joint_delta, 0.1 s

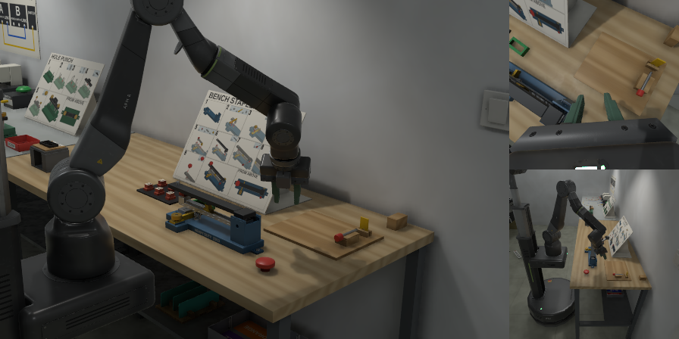R joints 30 31 91 33 51 95, 495 -208 125, 37 27 -89, 58 -81 0, 36. Torso joints 413. Base. Camera -596 -1212 668, 67 68 -30, 72 -70 2

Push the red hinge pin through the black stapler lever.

R531516486551466511500
